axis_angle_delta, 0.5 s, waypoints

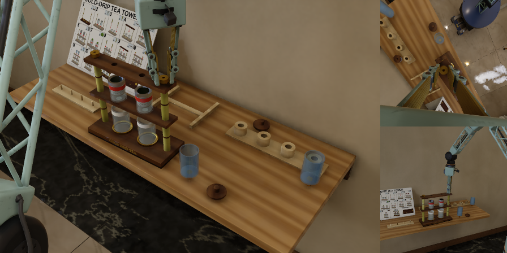R 766 86 307, 0 0 -100, -61 79 0, 28. Base. Camera -164 -387 957, 72 30 -63, 39 -92 0

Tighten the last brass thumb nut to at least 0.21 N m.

position: 0.1 0.0 0.0; rotation: -0.01 0.01 -1.00 18.0; gripper: 3.9
base: 0.0 0.0 0.0
